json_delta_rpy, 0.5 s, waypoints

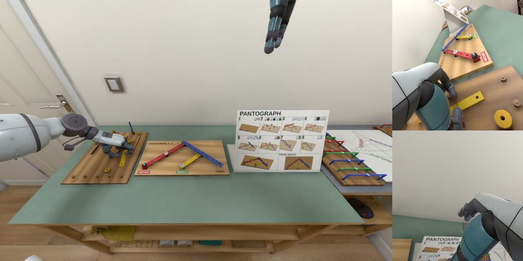R 689 -14 528, 0 0 -100, 99 -11 0, 119, tips 21 -14 152, 30 130 154, 6 130 155. L 501 556 22, 4 -5 -100, -60 80 -6, 11, tips 24 -36 133, 26 -81 135, 9 -54 92. Base. Camera 211 30 569, 72 27 -63, 35 -94 0

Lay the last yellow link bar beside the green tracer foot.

{"right": {"position": {"x": 0.1, "y": -0.2, "z": 0.0}, "rotation": {"roll": 0.0, "pitch": -0.1, "yaw": 0.1}, "thumb": {"thumb_x": -0.1, "thumb_y": 0.1, "thumb_z": 0.0}, "index": {"index_x": 0.0, "index_y": -0.1, "index_z": 0.0}, "middle": {"middle_x": 0.0, "middle_y": -0.1, "middle_z": 0.0}}, "left": {"position": {"x": -1.9, "y": -1.9, "z": -14.8}, "rotation": {"roll": 0.4, "pitch": -0.9, "yaw": 0.0}, "grip": 0.10, "thumb": {"thumb_x": -0.1, "thumb_y": -0.1, "thumb_z": 0.0}, "index": {"index_x": 0.0, "index_y": 0.0, "index_z": -0.1}, "middle": {"middle_x": 0.0, "middle_y": 0.0, "middle_z": 0.2}}, "base": {"forward": 0.2, "left": -0.1, "turn_left": 0.0}}
